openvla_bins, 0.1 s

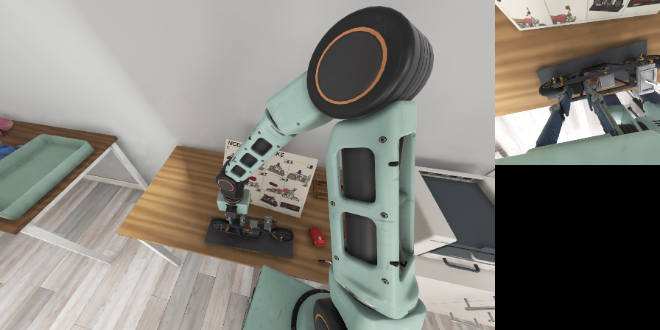R -42 214 677, 0 66 75, 99 12 -11, 30. Base. Camera 803, 0 -65 -76

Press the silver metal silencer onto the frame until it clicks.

133 120 120 128 125 125 55 128 128 128
